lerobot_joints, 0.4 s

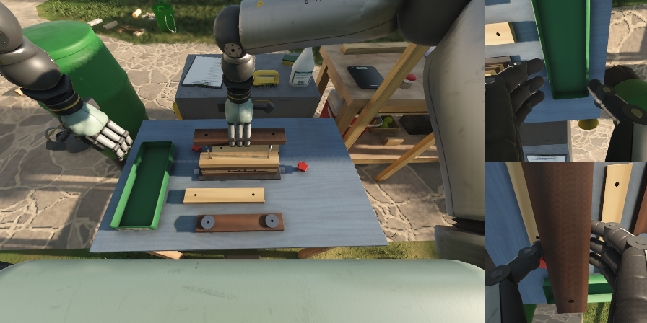R joints 115 5 -113 90 -69 25 -7, 527 12 215, 0 0 -100, -100 -2 0, 50, tips 0 -34 144, 23 33 146, 0 33 147, -23 33 146. L joints 141 63 -133 118 -84 20 39, 440 377 254, 0 0 -100, 15 99 0, 54, tips 0 37 145, 23 -35 147, 0 -35 147, -23 -35 147. Torso joints 761. Base. Head 0 56. Camera 125 3 656, 56 0 -83, 0 -100 0
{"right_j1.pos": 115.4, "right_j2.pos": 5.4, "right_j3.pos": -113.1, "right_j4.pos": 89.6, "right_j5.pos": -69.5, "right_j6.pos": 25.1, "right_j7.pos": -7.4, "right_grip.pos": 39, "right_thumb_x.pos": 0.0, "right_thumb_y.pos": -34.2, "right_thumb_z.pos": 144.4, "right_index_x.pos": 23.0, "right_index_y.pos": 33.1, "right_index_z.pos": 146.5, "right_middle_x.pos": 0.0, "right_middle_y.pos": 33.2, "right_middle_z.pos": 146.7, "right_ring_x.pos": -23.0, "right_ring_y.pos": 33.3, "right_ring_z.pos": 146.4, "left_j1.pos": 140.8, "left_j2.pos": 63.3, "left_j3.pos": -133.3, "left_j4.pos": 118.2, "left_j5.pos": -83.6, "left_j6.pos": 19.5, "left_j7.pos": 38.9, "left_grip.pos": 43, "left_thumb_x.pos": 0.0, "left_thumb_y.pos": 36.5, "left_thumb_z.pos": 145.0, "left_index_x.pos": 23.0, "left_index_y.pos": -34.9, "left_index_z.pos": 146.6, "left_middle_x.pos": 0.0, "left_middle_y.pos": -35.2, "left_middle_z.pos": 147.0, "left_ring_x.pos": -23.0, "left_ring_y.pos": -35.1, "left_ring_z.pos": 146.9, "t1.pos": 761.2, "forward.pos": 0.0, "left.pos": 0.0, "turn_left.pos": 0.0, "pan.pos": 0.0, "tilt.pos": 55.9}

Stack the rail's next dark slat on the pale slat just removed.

{"right_j1.pos": 112.0, "right_j2.pos": 0.7, "right_j3.pos": -120.7, "right_j4.pos": 71.1, "right_j5.pos": -67.9, "right_j6.pos": 30.1, "right_j7.pos": -20.5, "right_grip.pos": 28, "right_thumb_x.pos": 0.0, "right_thumb_y.pos": -1.4, "right_thumb_z.pos": 132.6, "right_index_x.pos": 23.0, "right_index_y.pos": 15.0, "right_index_z.pos": 142.5, "right_middle_x.pos": 0.0, "right_middle_y.pos": 13.9, "right_middle_z.pos": 142.3, "right_ring_x.pos": -23.0, "right_ring_y.pos": 14.5, "right_ring_z.pos": 142.4, "left_j1.pos": 140.9, "left_j2.pos": 63.3, "left_j3.pos": -133.2, "left_j4.pos": 118.2, "left_j5.pos": -83.6, "left_j6.pos": 19.5, "left_j7.pos": 38.9, "left_grip.pos": 43, "left_thumb_x.pos": 0.0, "left_thumb_y.pos": 37.3, "left_thumb_z.pos": 145.2, "left_index_x.pos": 23.0, "left_index_y.pos": -35.4, "left_index_z.pos": 146.6, "left_middle_x.pos": 0.0, "left_middle_y.pos": -34.8, "left_middle_z.pos": 147.0, "left_ring_x.pos": -23.0, "left_ring_y.pos": -35.0, "left_ring_z.pos": 147.0, "t1.pos": 761.1, "forward.pos": 0.1, "left.pos": 0.0, "turn_left.pos": 0.0, "pan.pos": 0.0, "tilt.pos": 55.9}
